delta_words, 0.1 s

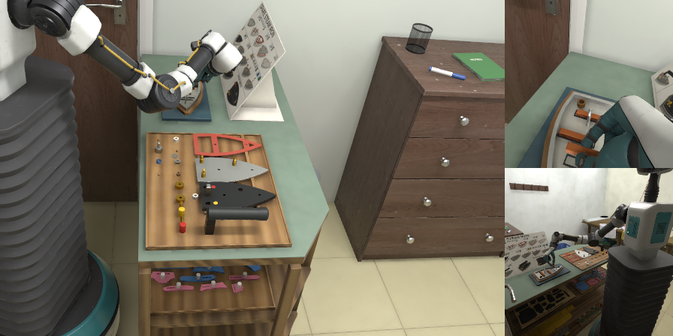R -95 904 1580, -47 88 -6, -12 0 99, 0, tips 15 37 124, 16 58 126, 7 45 64, -10 43 57, -22 41 52. Base. Camera 979, 8 61 79, 99 -13 0

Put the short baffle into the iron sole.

R down 27 tipaway 0 open 1t502508498i502491497m500500500r500500500l500500500 B500500500
